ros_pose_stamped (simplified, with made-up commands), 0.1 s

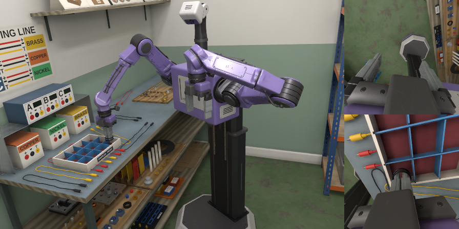R 490 -260 63, 0 0 -100, 51 -86 0, 6. L 318 281 302, 0 0 -100, 0 -100 0, 94. Base. Camera 978 1084 714, -52 -77 -37, -81 58 -8
right_pose: {position: {x: 0.4903, y: -0.2601, z: 0.0625}, orientation: {x: 0.965, y: 0.262, z: -0.002, w: 0.000}}
right_gripper: {position: 0.0063}
left_pose: {position: {x: 0.3175, y: 0.2810, z: 0.3018}, orientation: {x: 1.000, y: 0.001, z: 0.000, w: 0.000}}
left_gripper: {position: 0.0940}
base: {forward: 0.0000, left: 0.0000, turn_left: 0.000}

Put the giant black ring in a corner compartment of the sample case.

right_pose: {position: {x: 0.4904, y: -0.2600, z: 0.0394}, orientation: {x: 0.965, y: 0.262, z: -0.002, w: 0.000}}
right_gripper: {position: 0.0090}
base: {forward: 0.0002, left: 0.0000, turn_left: 0.000}
